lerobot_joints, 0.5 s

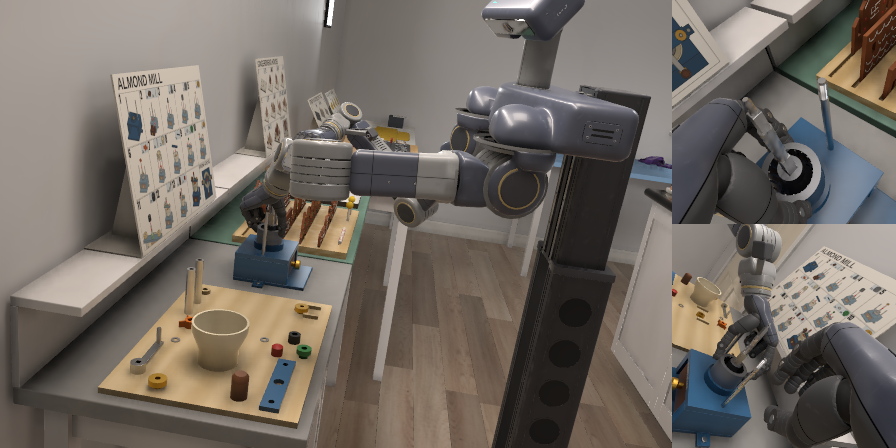R joints 58 48 -28 84 98 -102 -58, 471 -283 217, 22 48 -85, 31 79 53, 20, tips 15 30 124, 21 64 125, 4 64 125, -12 65 122, -28 67 109. L joints 12 88 -99 81 73 -43 58, 518 -116 111, -18 -30 -94, -90 44 3, 50, tips 15 -13 124, 24 -78 126, 7 -78 126, -10 -43 55, -22 -42 51. Torso joints 590. Base. Camera 272 1210 549, 7 -95 -29, -99 -11 13
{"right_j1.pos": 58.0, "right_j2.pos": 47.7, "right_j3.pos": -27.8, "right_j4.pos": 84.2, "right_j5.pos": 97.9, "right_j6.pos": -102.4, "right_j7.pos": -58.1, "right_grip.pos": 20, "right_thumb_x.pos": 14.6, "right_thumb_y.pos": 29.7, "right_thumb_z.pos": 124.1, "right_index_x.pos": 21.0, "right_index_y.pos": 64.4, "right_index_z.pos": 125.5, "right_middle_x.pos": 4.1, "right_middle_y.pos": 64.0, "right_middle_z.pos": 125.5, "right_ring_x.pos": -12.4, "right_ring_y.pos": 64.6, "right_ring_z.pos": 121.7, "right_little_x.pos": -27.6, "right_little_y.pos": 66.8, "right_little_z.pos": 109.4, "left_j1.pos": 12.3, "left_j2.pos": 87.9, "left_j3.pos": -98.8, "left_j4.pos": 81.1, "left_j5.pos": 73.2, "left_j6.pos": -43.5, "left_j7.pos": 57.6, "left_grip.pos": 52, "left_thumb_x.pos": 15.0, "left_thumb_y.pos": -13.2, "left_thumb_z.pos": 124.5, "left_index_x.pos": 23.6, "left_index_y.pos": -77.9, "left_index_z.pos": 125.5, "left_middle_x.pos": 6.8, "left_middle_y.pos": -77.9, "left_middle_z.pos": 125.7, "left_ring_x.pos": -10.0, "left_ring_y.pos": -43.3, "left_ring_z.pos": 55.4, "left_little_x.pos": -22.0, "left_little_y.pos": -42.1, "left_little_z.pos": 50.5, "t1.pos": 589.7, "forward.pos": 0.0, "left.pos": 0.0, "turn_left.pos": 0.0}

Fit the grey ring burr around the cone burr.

{"right_j1.pos": 58.0, "right_j2.pos": 47.5, "right_j3.pos": -27.9, "right_j4.pos": 84.3, "right_j5.pos": 97.8, "right_j6.pos": -102.4, "right_j7.pos": -58.3, "right_grip.pos": 21, "right_thumb_x.pos": 14.7, "right_thumb_y.pos": 29.4, "right_thumb_z.pos": 124.2, "right_index_x.pos": 21.0, "right_index_y.pos": 64.4, "right_index_z.pos": 124.7, "right_middle_x.pos": 4.1, "right_middle_y.pos": 64.8, "right_middle_z.pos": 124.7, "right_ring_x.pos": -12.4, "right_ring_y.pos": 64.6, "right_ring_z.pos": 121.8, "right_little_x.pos": -27.6, "right_little_y.pos": 67.4, "right_little_z.pos": 109.2, "left_j1.pos": 12.3, "left_j2.pos": 86.8, "left_j3.pos": -99.2, "left_j4.pos": 81.0, "left_j5.pos": 71.9, "left_j6.pos": -43.0, "left_j7.pos": 58.0, "left_grip.pos": 36, "left_thumb_x.pos": 16.8, "left_thumb_y.pos": -40.5, "left_thumb_z.pos": 119.2, "left_index_x.pos": 22.7, "left_index_y.pos": -64.7, "left_index_z.pos": 123.3, "left_middle_x.pos": 6.7, "left_middle_y.pos": -64.1, "left_middle_z.pos": 122.3, "left_ring_x.pos": -10.1, "left_ring_y.pos": -43.6, "left_ring_z.pos": 55.3, "left_little_x.pos": -21.2, "left_little_y.pos": -41.2, "left_little_z.pos": 51.0, "t1.pos": 591.0, "forward.pos": 0.1, "left.pos": 0.0, "turn_left.pos": 0.0}
